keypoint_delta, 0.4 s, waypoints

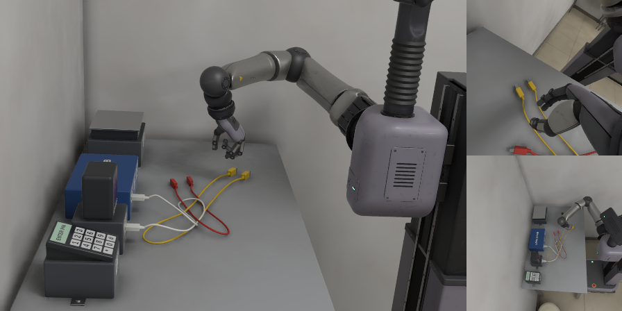R 9 557 1516, -36 87 33, 91 41 -8, 23, tips 12 21 104, 20 57 105, 5 57 105, -9 34 55. Base. Camera 649, 2 35 94, 100 -6 0

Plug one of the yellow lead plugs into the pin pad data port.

R462508515615522532609491513t500500500i500500499m500500500r500500500
